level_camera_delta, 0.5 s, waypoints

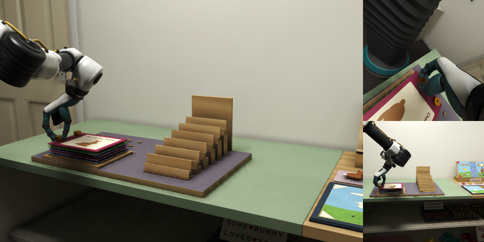R -385 318 1197, 0 100 0, -99 0 12, 16, tips 14 31 124, 24 60 125, 6 63 125, -10 43 56, -22 41 51. Base. Camera 400, 0 23 97, 100 1 0

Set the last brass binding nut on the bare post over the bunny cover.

R502500498500586500485t501506499i499497499m501497499r500500502l501500500 B500500500
